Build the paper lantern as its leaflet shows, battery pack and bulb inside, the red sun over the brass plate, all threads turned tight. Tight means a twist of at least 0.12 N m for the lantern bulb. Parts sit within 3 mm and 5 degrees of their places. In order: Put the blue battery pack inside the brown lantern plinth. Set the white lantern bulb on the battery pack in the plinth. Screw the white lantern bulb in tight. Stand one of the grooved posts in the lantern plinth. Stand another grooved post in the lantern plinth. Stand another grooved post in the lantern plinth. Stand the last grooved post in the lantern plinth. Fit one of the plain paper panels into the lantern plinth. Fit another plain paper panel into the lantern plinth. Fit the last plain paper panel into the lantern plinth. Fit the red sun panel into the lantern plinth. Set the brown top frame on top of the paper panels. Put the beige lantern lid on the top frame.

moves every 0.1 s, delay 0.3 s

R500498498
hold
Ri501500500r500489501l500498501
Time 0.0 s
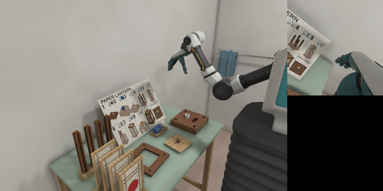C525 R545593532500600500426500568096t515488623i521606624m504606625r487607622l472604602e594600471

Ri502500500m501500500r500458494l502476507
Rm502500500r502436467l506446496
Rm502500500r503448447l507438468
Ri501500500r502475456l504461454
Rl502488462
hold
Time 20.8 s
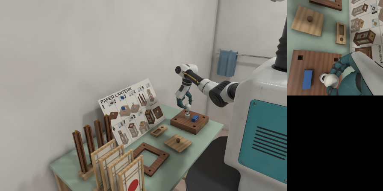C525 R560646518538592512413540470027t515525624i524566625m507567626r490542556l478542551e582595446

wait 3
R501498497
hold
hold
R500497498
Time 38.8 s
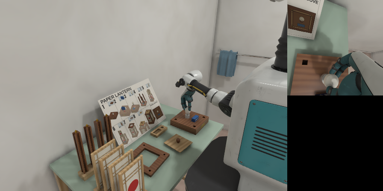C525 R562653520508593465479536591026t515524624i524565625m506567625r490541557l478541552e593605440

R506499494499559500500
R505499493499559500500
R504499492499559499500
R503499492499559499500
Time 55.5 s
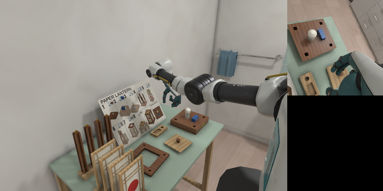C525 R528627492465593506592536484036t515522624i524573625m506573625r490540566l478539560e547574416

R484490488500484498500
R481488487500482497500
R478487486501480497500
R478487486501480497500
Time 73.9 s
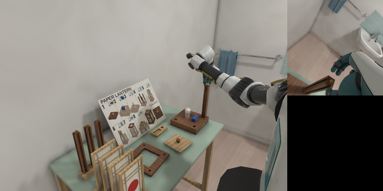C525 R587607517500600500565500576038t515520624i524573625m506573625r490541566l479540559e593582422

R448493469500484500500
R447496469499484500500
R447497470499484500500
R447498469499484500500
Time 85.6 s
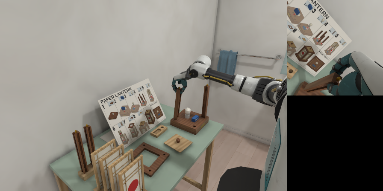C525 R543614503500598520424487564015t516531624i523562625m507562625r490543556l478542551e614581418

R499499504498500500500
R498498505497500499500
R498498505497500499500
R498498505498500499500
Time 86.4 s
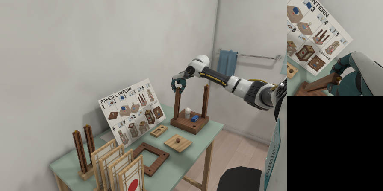C525 R543615506501599516424490564015t516531624i523562625m507562625r490543556l478542551e607585419

R499499505497500500500
R500498505498500500500
R500498505498500500500
R500498505498500499500
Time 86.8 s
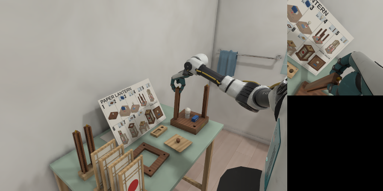C525 R543615508502599511424494565015t516531624i523562625m507562625r490543556l478542551e600586420

R500499506497501500500
R500499506
R500499505498500500500
R499499503497499499500
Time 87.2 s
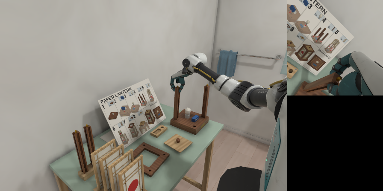C525 R542615511502600508424496565015t516531624i523562625m507562625r490543556l478542551e593586421

R499500503
R499501503498500500500
R500502502498500500500
R501502500
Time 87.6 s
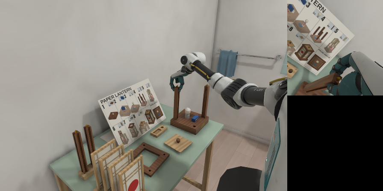C525 R542616514502600504424499565015t516531624i523562625m508562625r490543556l478542551e586584422

R500502498
R501503497
R501502497
R501504497
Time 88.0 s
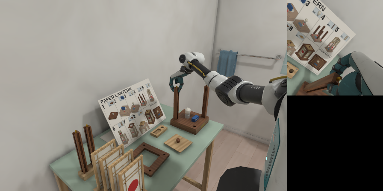C525 R542618515502600501424501565015t516532624i523562625m508562625r490543556l478542551e580580423

R500498498
hold
hold
hold
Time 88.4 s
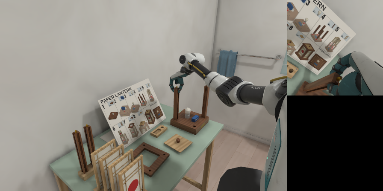C525 R542618515502600502424500565015t516532624i523562624m507562625r490543556l478542551e580581423

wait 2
Rt502524491i499489497m498488495r500500501
Rt501512496i500497499m499496497r500500503l501499503
Rt500496500i500507501m499507500r500499506l501497505
Rt499489501i500510501m500511500r500498506l501498507
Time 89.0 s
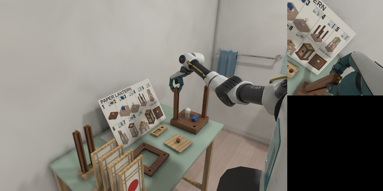C525 R542618515502600501424501565015t516532624i523562624m507562625r490543556l478542551e580581423

Rt499488501i500510500m499510500
Rl500500504
Rt500497500i500502500m500502500r500500502l500500502
Rr500500502
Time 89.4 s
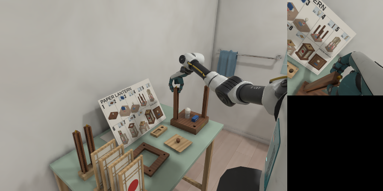C525 R542618515502600501424501565029t515526624i524570626m507570625r490542562l479539557e580581423

Ri500499500m500499500r500500502
Rm500499500
Rr500499501
hold
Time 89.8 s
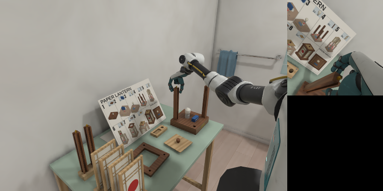C525 R542618515502600501424501565038t515520624i524573626m506574625r490541564l478539559e580581423

R501496497r500499501
R501493497
R501487497
R501480497
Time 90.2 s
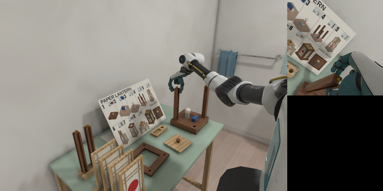C525 R542618515502600501424501565038t515520624i524573625m506573625r490540566l478539559e580581423

R499472496
R494466493
R484467485
R470478473
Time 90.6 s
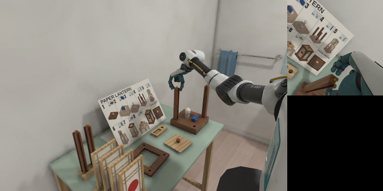C525 R542613515502600502424501565038t515520624i524573625m506573625r490540566l479539559e581580423

R458490463
R453499459
R452502459499501501500
R452503459
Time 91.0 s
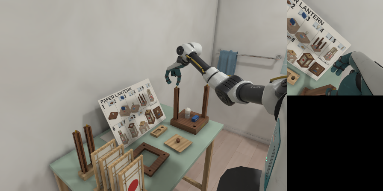C525 R534603508502600502424501565038t515520624i524573625m506573625r490540566l479539559e580580423

R453504460
R453503460
R452504459
R453502460
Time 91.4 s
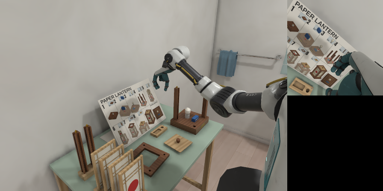C525 R515605493502600501424500566038t515520624i524573625m506573625r490540566l479539559e574590418

R452501460
R452500459
R451500459
R453499460500500501500
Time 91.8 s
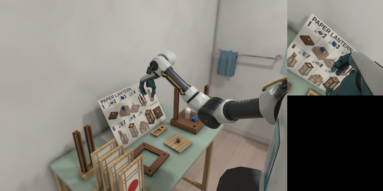C525 R497607478501600501424500566038t515520624i524573625m506573625r490540566l479539559e560597410

R453498460
R453497460
R452496460
R453496460
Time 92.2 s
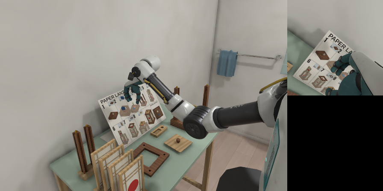C525 R477607463501600501424500566038t515520624i524573625m506573625r490540566l479539559e544599399

R453496460500500500500
R453495459
R453496460
R454497461500501501500
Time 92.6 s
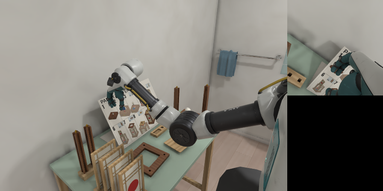C525 R459607448501600501424500566038t515520624i524573625m506573625r490540566l479539559e529597386

R458499464
R465500469
R474502477
R484504485
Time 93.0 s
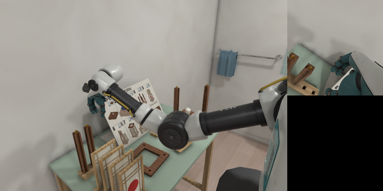C525 R440606433501600500425500566038t515520624i524573625m506573625r490540566l479539559e518590375

R492504492
hold
hold
hold
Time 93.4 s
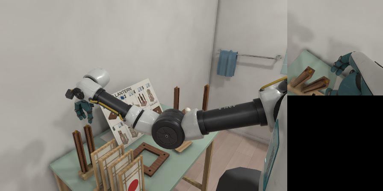C525 R431607426500600500425500566038t515520624i524573625m506573625r490540566l479539559e513584369

hold
R500501498500499500500
R500504499
R501510499500499500500
R501513500500499500500
R501517499
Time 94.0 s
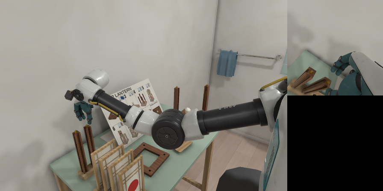C525 R430608425500600500425500566038t515520624i524573625m506573625r490540566l479539559e513584369

R501518499
R501519498
R501515499t500505500i500496500m500495500
R501511499
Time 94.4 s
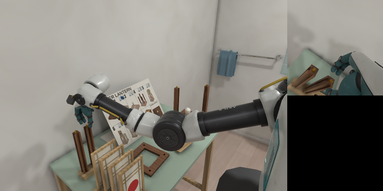C525 R430613426500600500424500565038t515520624i524573625m506573625r490540566l479539559e514586369

R501507499t500505500i500496500m500495500
R500503498t500504500i500496500m500495500
Rt500504500i500496500m500495500
Rt500504500i500496500m500495500
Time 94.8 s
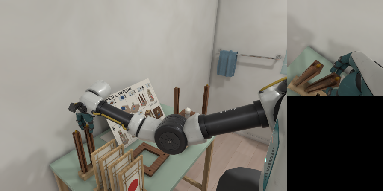C525 R430620426500600500424500565031t515524624i524570625m506569625r490540566l479539559e515589369

Rt500504500i500495500m500495500
Rt500499500m500499500
Rm500501500
Rt501512497i499496499m500495498r500500499l500500499
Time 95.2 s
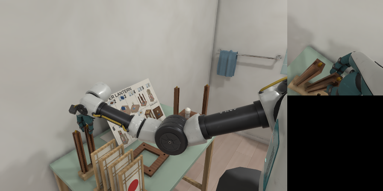C525 R430622426500600500424500565022t515528624i524565625m506564625r490540566l479539559e515589368

Rt502524492i499492497m499490495r500500497l500500497
R501498499t503531489i498488496m499486494l501500497
Rt503528489i498487495r500500497
Rr500500497l501501498
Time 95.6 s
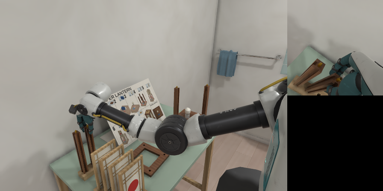C525 R430622426500600500424500565020t515527625i524563625m506563625r490540566l478539559e515589368

Rt503526490m500486494l501501498
Ri498487495r500500497l500500498
R501497499m500487494r500501497l500500498
hold
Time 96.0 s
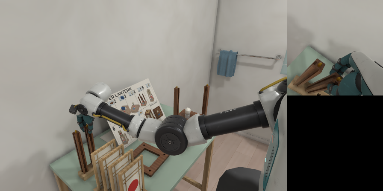C525 R430622426500600500424500565016t515531624i523563625m506562625r490540562l479540556e515589369

Rt503527489r500501497l500501498
hold
R501498498
Rr500501499l500501499
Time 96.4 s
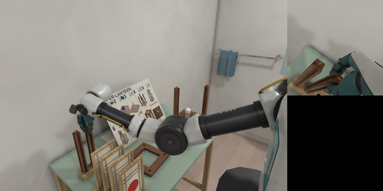C525 R431621426500600500424500565016t515531624i523562625m507562625r490540559l479540554e515589369

R501497498
R501494498
R500489498r500501499l500500499
R500484498
R501478499
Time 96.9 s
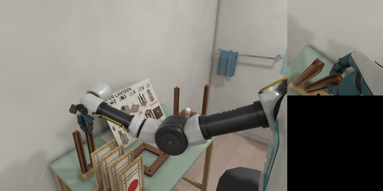C525 R431621426500600500424500565016t515532624i523562625m507562625r490541557l478542552e515589369

R502472500
R504465506
R509460515
R513457524
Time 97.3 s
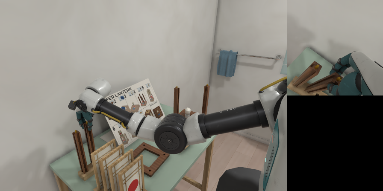C525 R431617426500600500424500565016t515532624i523562625m507562625r490542556l478542551e515588369

R515456528
R515455528
R515455525
R513460520
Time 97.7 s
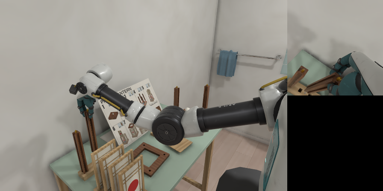C525 R433603431500600500424500565016t515532624i523562625m507562625r490542556l478542551e514582373

R510466516
R507474512
R505482507
R503489503
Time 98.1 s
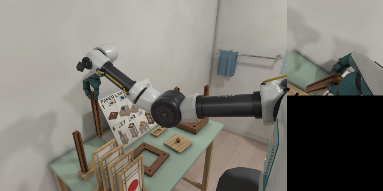C525 R439587442500600500424500565016t515532624i523562625m507562625r490542556l478542551e514573382

hold
hold
hold
B500498499
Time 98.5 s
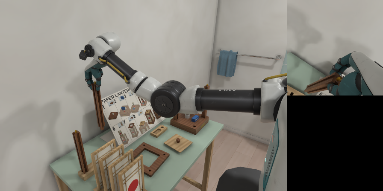C525 R441579446500600500424500565016t515532624i523562625m507562625r490542556l478542551e514567385

B500493495
B500485490
B499476485
B498468480
B498461475
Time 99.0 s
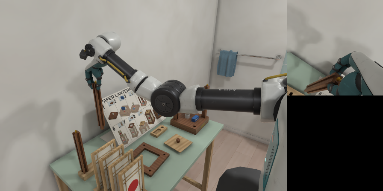C525 R442579447500600500424500565016t515532624i523562625m507562625r490542556l478542551e515567386

B498455471
B498451468
B497446465
B497443463
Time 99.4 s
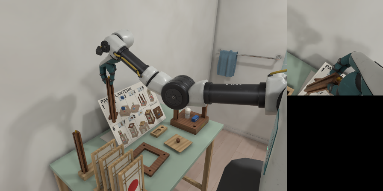C525 R456579463500600500428500569016t515532624i523562625m507562625r490542556l478542551e526567399

B497442463
B497443463
B496444463
B496445464
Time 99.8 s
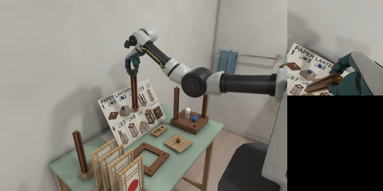C525 R484579491500600500435500576016t515532624i523562625m507562625r490542556l478542551e548567419

B497450468
B498455471
R498498497500500500500 B498460474
B499468479
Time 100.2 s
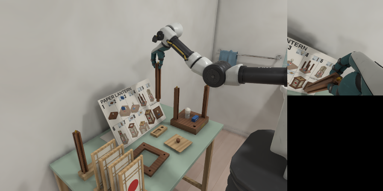C525 R518579517500600500443500582016t515532624i523562625m507562625r490542556l478542551e573567439

B499475484
B500483489
B500491494
hold
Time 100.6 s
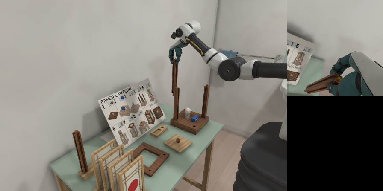C525 R544580534500600499449500586016t515532624i523562625m507562625r490542556l478542551e592567452

hold
hold
hold
hold
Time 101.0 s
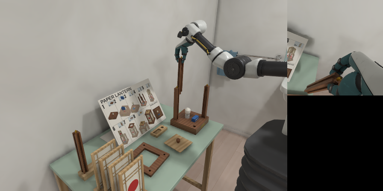C525 R551579538500600500451500587016t515532624i523562625m507562625r490542556l478542551e598567455

hold
hold
hold
R500502498500499499500
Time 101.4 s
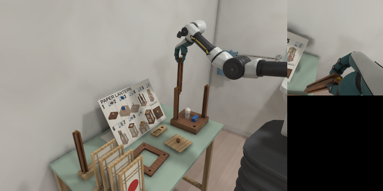C525 R551579538500600500451500587016t515532624i523562625m507562625r490542556l478542551e598567455

R501507498500497498500
R501517499499494497500
R501524498499491495500
R501534498499487493500
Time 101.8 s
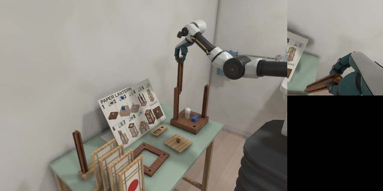C525 R551580538500600500451500587016t515532624i523562625m507562625r490542556l478542551e598567455

R501539498499484492500
R501541498499483492500
R502537498500484492500
R502533498501487493500
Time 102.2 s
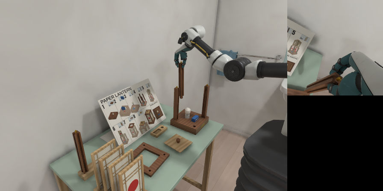C525 R552589538507600499442505581016t515532624i523562625m507562625r490542556l478542551e599569455

R501527498501490494500
R501520497500494497500
R500512497500497498500
R500505498
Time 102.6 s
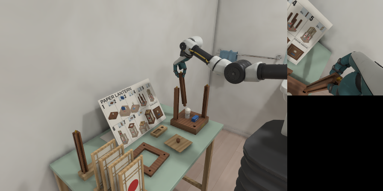C525 R552605538517598501427513567016t515532624i523562625m507562625r490542556l478542551e600572455

hold
hold
hold
R501499498
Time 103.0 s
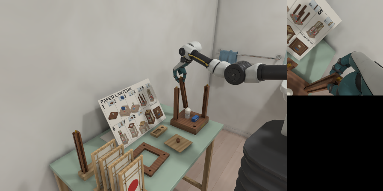C525 R553611538521598501424515563016t515532624i523562625m507562625r490542556l478542551e600573455

R502501499
R502503500
R502503500
R501503499
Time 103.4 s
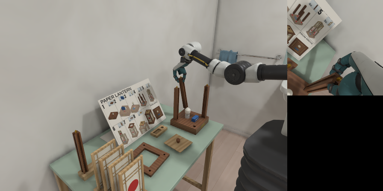C525 R553612538521598502424515563016t515532624i523562625m507562625r490542556l478542551e600573455

R500502498
R499501498
R498499498
R496499498
